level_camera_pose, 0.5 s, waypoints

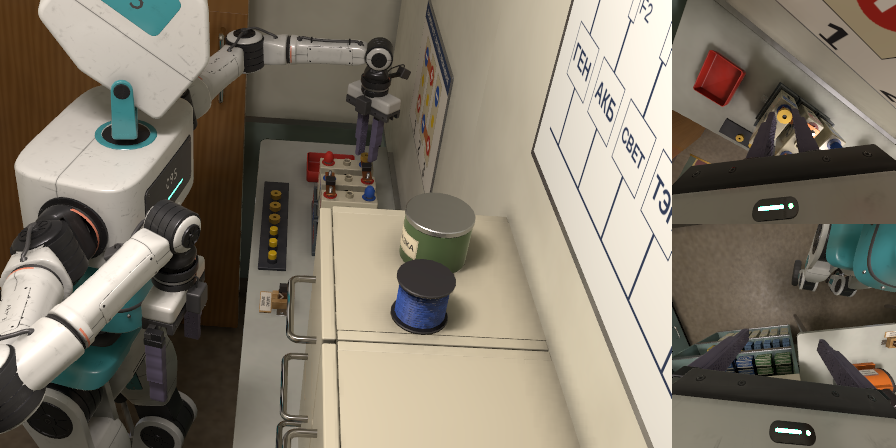R -158 965 938, 0 100 0, 23 0 97, 128. L 173 1066 1766, 0 100 0, 71 0 -70, 30. Base. Camera 1253, 5 59 81, 100 -9 0
R461741484500600500523500597128 L543766691500600500571500430030 B500500500

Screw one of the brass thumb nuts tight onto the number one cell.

L543766692500600500593500464036
